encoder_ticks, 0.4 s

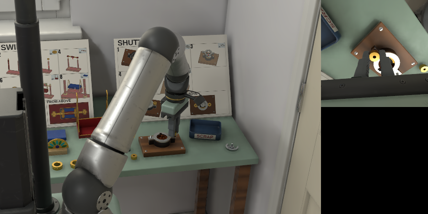R joints -39 39 22 94 -17 51 -73, 365 453 61, 0 0 -100, -64 -77 0, 19. Torso joints 399. Camera -40 -990 995, 21 85 -49, 98 -22 4
1605,2489,2295,3112,1850,2627,1218,19,399

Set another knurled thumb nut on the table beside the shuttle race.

1696,2521,2430,3110,1741,2658,698,0,399
